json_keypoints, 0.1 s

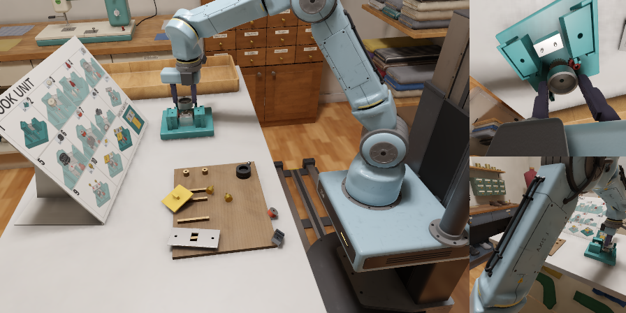R 552 -203 82, 0 0 -100, 98 -20 0, 43. Camera 533 727 542, -8 -81 -59, -99 12 -3
{"arm": {"points": [552.0, -204.0, 202.5, 521.2, -197.2, 82.5, 583.3, -209.7, 82.5]}}

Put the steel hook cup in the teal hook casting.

{"arm": {"points": [552.0, -202.9, 201.5, 522.8, -196.5, 81.4, 582.0, -208.5, 81.6]}}
